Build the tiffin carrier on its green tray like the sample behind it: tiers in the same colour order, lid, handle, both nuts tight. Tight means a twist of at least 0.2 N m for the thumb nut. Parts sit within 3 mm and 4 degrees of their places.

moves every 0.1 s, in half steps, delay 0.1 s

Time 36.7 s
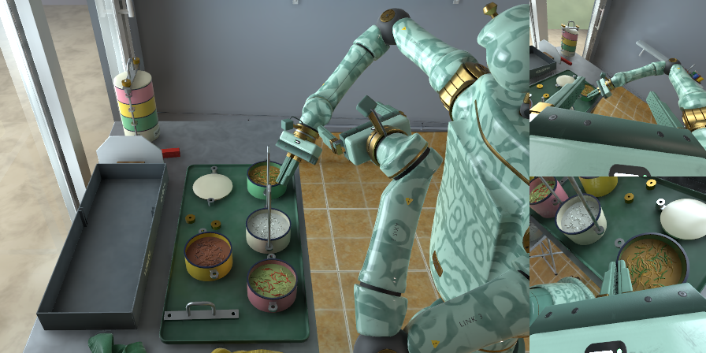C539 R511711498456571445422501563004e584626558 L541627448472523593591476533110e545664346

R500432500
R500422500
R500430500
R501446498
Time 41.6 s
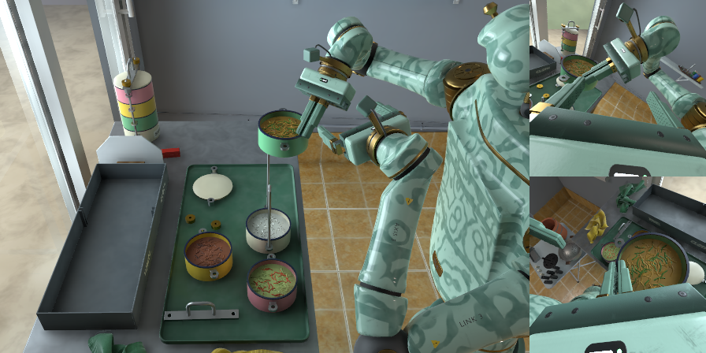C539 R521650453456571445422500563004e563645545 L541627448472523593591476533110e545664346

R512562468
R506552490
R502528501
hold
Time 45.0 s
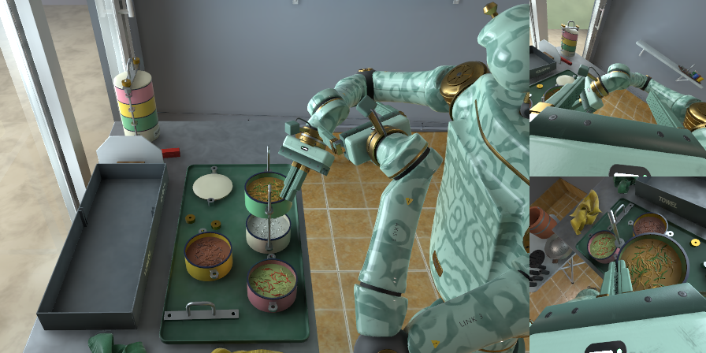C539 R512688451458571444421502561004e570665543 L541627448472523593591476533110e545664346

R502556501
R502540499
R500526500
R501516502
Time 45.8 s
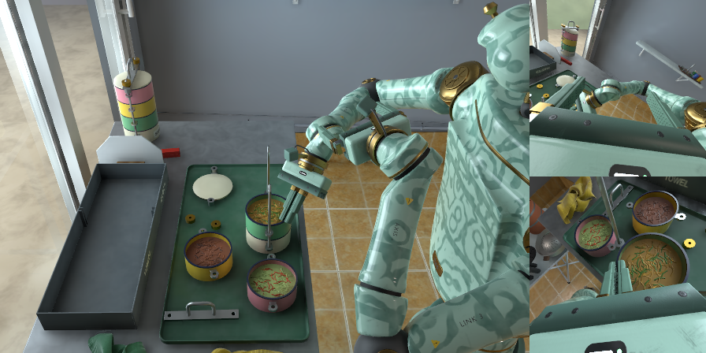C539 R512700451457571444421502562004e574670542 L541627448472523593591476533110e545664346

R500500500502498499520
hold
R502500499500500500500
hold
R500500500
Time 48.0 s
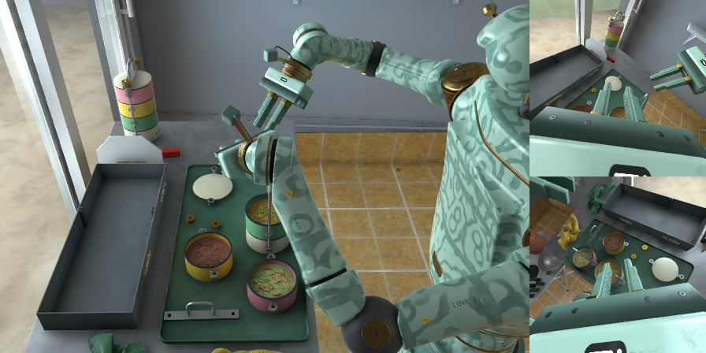C539 R496655483448571452432500574024e574646552 L482648446461548578586489550023e541660352

R456550578501510502500 L499610498488494501500
R465572563501510502500 L501606498487494499500
R475588546500508500500 L501608496487494499500e524548506
R483598531500508500500 L501608496488494501500
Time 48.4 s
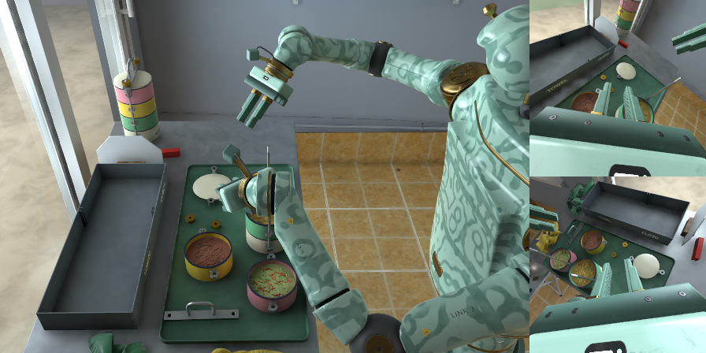C539 R486667499445571456438500578024e579650554 L481673445457556571583493555023e546670353

R488602524501508502500 L501606498488494501500
R490598519502508501500 L501602498487494499500
R493580514502508499500 L501582498490496501500
R496556509500506500500 L501558498494498500500
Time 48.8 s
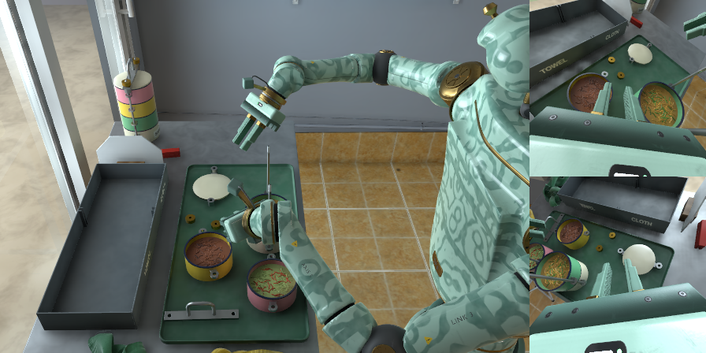C539 R483689505442571459442500582024e582657553 L481696445455562564581499559023e551678354

R500528506 L501530498
R501508502 L502508499498498501500
hold
L502498499500500500500
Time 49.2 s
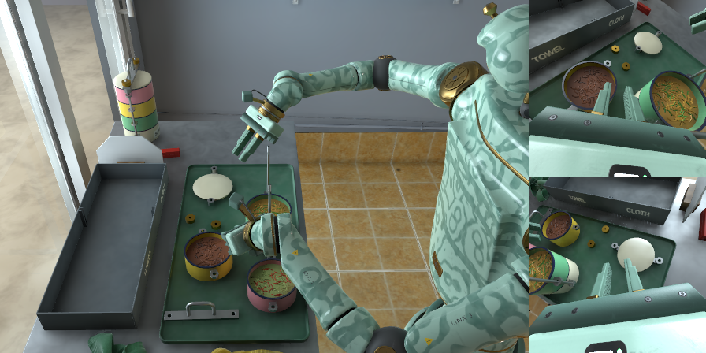C539 R483695506442571460444500583024e582658553 L481702445454563562580500560023e552679355

hold
L498500501
L492512508
L488526518
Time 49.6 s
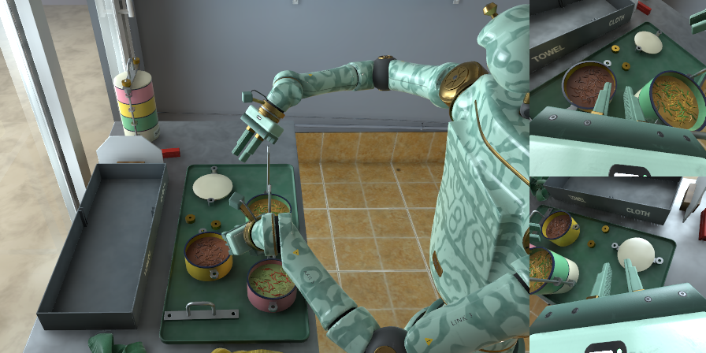C539 R483695506442571460444500583024e582658553 L481702445454563562580500560023e551679356

L489532520
L489530515
L494524510
L497518503e507510511
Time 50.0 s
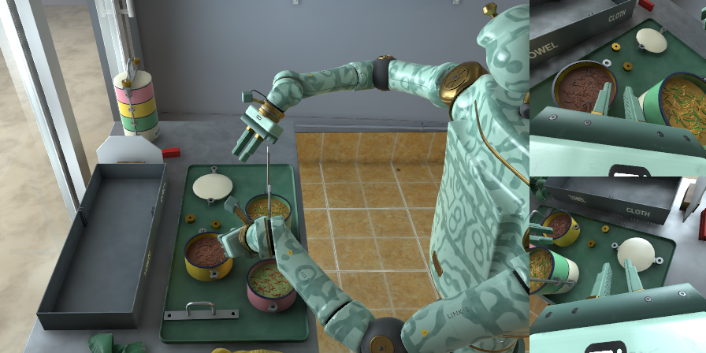C539 R483695506442571460444500583024e582658553 L478710449454563562580500559023e552680361

L500510500
hold
hold
L500498500500500500476
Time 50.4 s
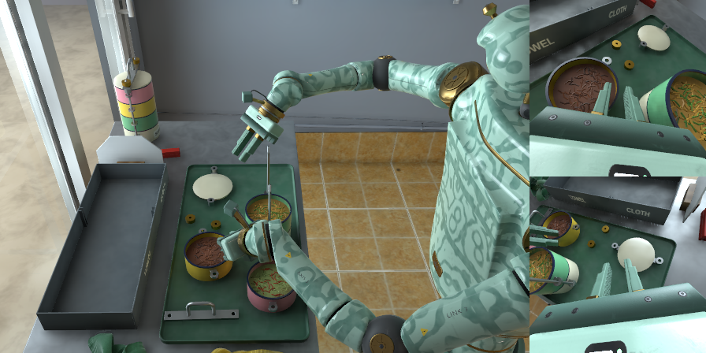C539 R483695506442571460444500583024e582658553 L478711449454563562580500560023e552681362

hold
hold
hold
hold
hold
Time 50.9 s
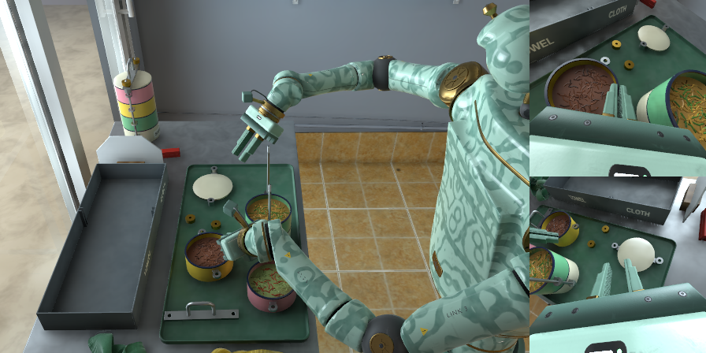C539 R483695506442571460444500583024e582658553 L478711449454563563580499560004e552681362

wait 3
L502496499
hold
hold
L500468500
L502436499
L502414499500504500500
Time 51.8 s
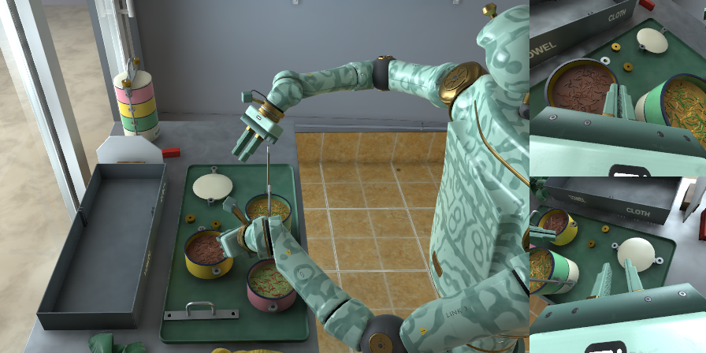C539 R482695506442571460444500583024e582658553 L478704449454563562580499560004e551679361

L502400499500506500500
L500392500501506502500
L500392500501506502500
L502390501501506502500
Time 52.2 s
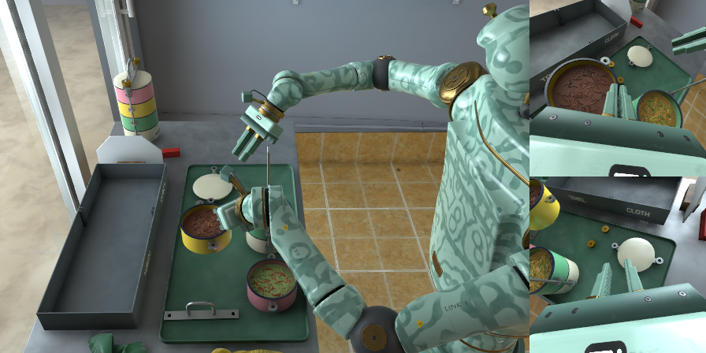C539 R483695506442571460444500583024e582658553 L478682449457563564583499556004e544668359

R502498499 L502390501501506502500e477446506
L502392501501506502500e478444510
L504392501501506502500
L516394506500506500500
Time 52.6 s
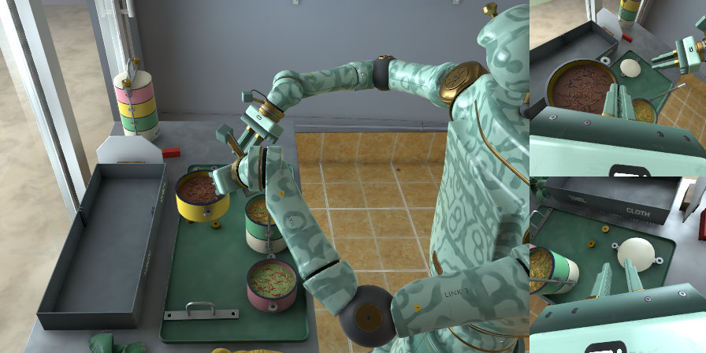C539 R483695506442571460444500583024e582658553 L479659449460563566585499552004e539656360

L534402512500508500500
L559422520499508502500
L579444527501508502500
L593470532501508502500
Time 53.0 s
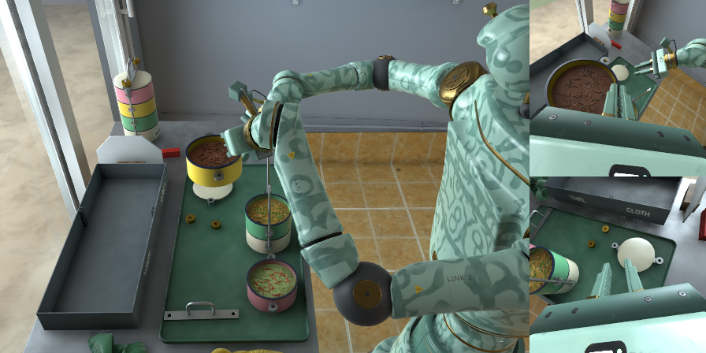C539 R483695506442571460444500583024e582658553 L491641454463563568588499548004e537646361

L600490534501508502500
L602498535500506500500
L604500535500506500500
L602510535501508502500e501506518
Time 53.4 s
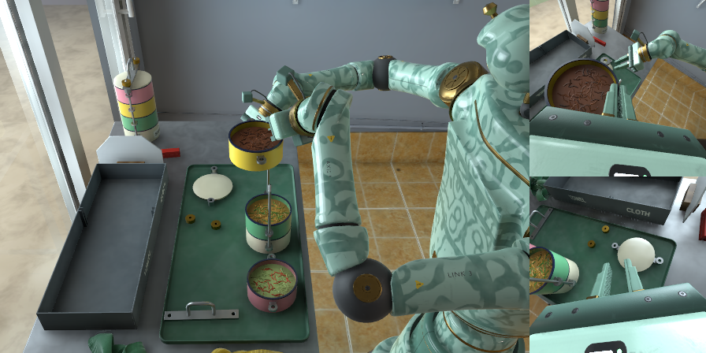C539 R483695506442571460444500583024e582658553 L513640461466563570590500544004e537644362

L597524533501510502500e502518522
L579550527500510500500
L556570518500508500500
L529568509500506500500
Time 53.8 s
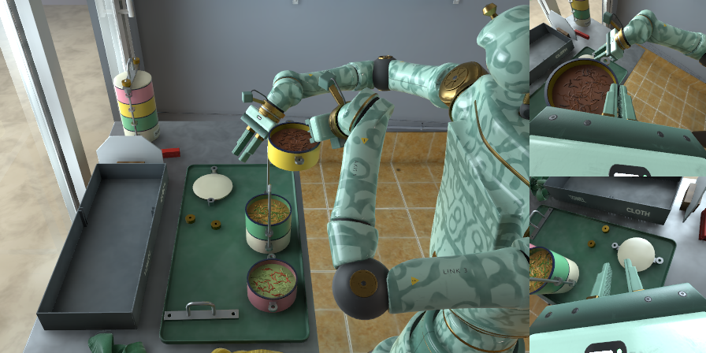C539 R483695506442571460444500583024e582658553 L530651467471563572593500538004e538652365

L511554501500504500500
L504530499
hold
hold
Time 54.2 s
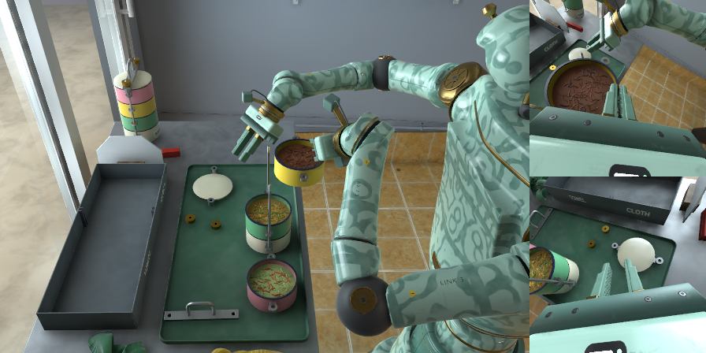C539 R483695506442571460444500583024e582658553 L531658467472563573593499536004e540658364

hold
L477498498501504502500
L451498496500506500500e503508495
L439500495499506498500
L441500497500504500500
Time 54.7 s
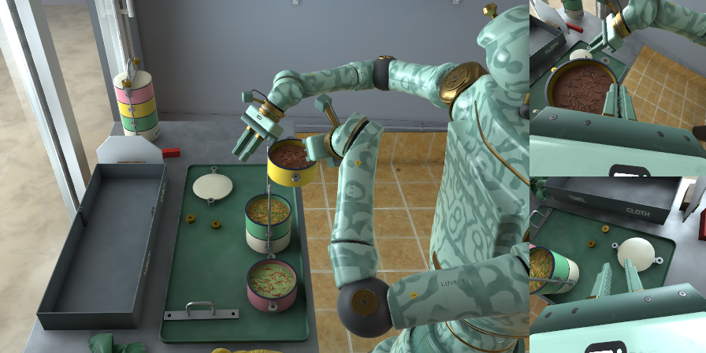C539 R483695506442571460444500583024e582658553 L524659467475563573594499533004e540658363

L454504498501502502500
L470510497501502502500
L487512497
L498510499
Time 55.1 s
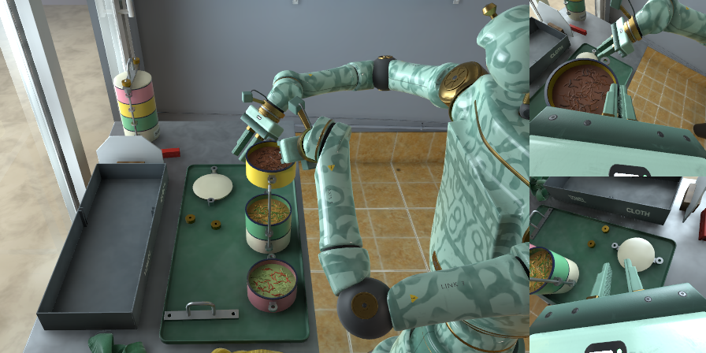C539 R483695506442571460444500583024e582658553 L515661467477563574595498530004e540660363

L502510499
L502510499
L501506498
hold
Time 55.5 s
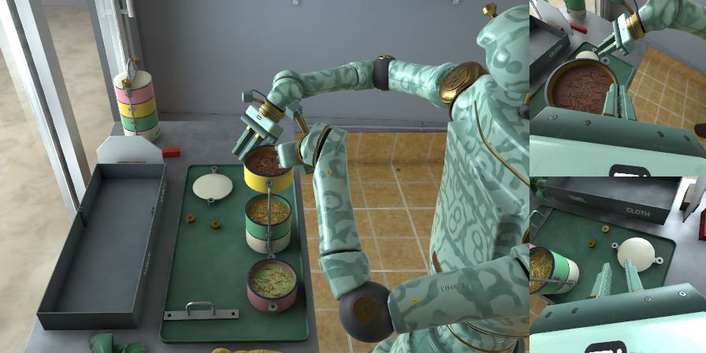C539 R483695506442571460444500583024e582658553 L515663467477563574595499531004e541661363

hold
hold
L502506499
L502516499
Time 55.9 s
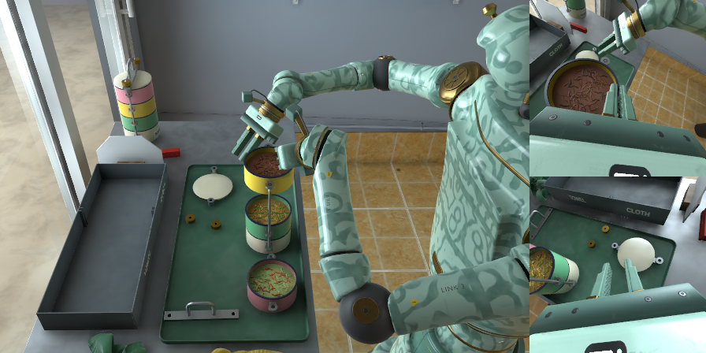C539 R483695506442571460444500583024e582658553 L515664467477563574595499531004e541662362

L502516499
L502512499
L502506499498500501500
hold
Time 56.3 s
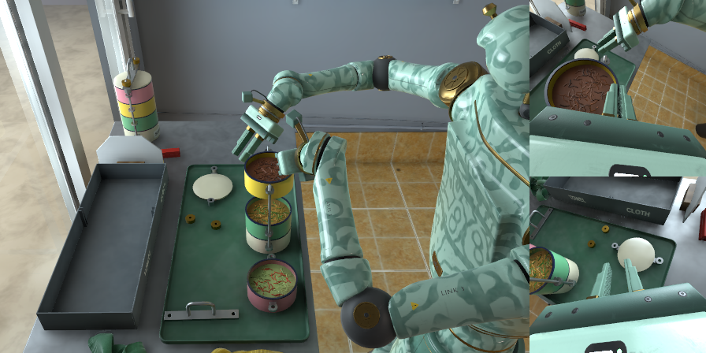C539 R483695506442571460444500583024e582658553 L515667467477563574595498531004e542663362

hold
hold
L499522498
L499550498
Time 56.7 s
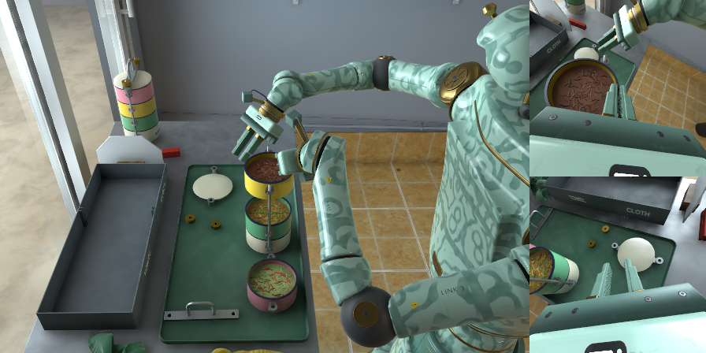C539 R483695506442571460444500583024e582658553 L515670467477564574595499531004e542665362

L502564499e524548496
L502566499
L502552499
L502534499
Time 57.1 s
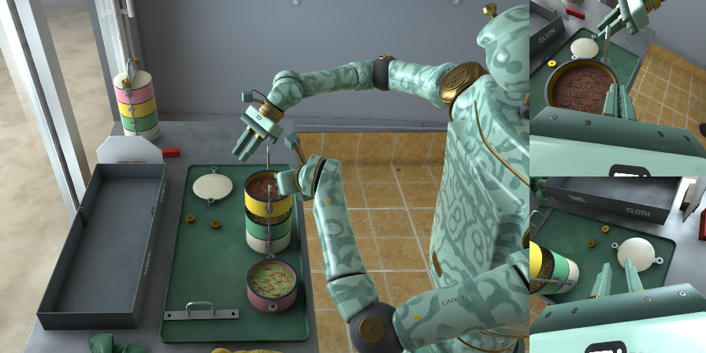C539 R483695506442571460444500583024e582658553 L515683467477563574595498531004e547674361

L502522499
L502514499
L501506498
hold
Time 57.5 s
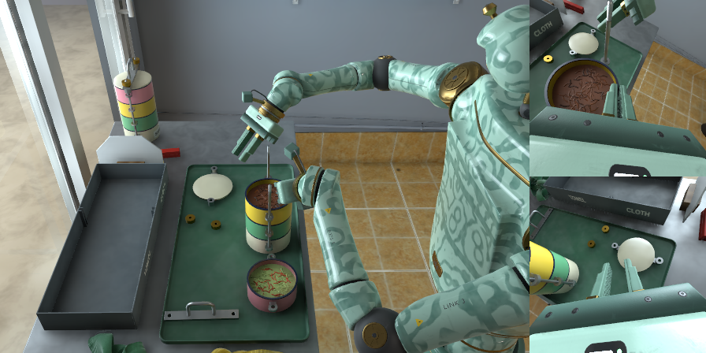C539 R483695506442571460444500583024e582658553 L515687467477563574595499531004e548676361

hold
hold
L500500500500500500520
hold
hold
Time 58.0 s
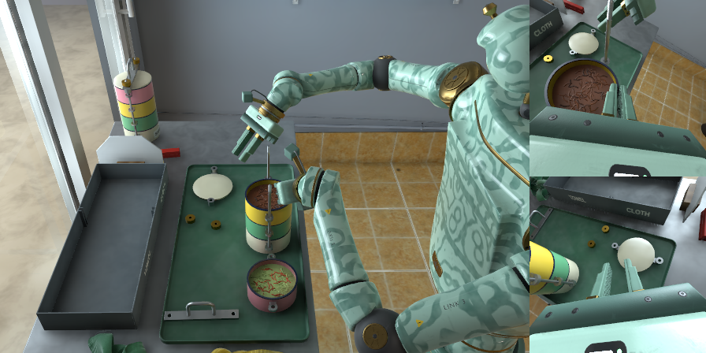C539 R483695506442571460444500583024e582658553 L515687467477563574595498531024e548676361

L502498499
hold
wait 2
L503474489
L506452474
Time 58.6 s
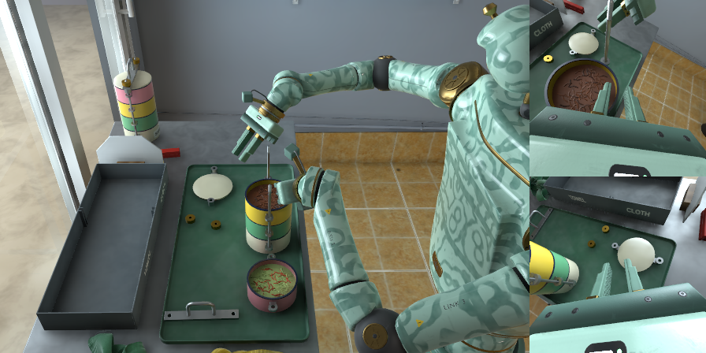C539 R483695506442571460444500583024e582658553 L515687467477563574595498531024e548675360

L507462440498494501500
L509484409496490499500e509498425
L509498392496490499500e522504412
L507508391496488499500e529500406
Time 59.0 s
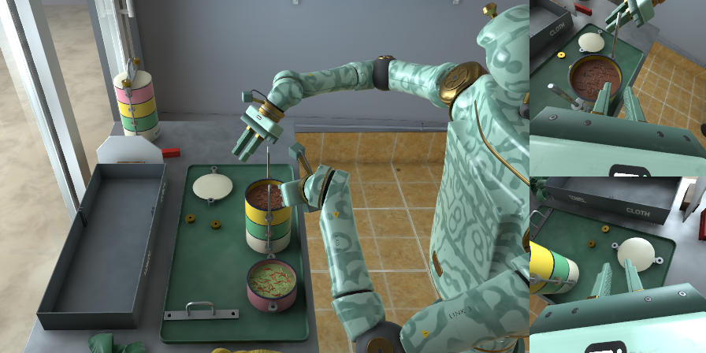C539 R483695506442571460444500583024e582658553 L516680451474565571593499535024e549673345

L507520393493488498500e538502409
L509536399493486498500
L506562420493486498500
L504584445493486496500
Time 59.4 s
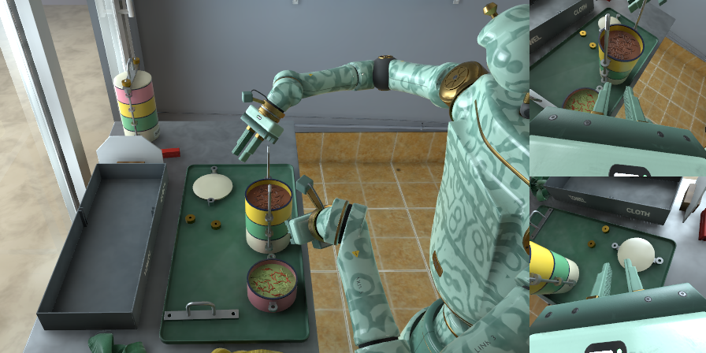C539 R483695506442571460444500583024e582658553 L518686429467568566589500545024e559675327

L501580471495490497500
L501560489498494499500
L501532498498496499500
hold
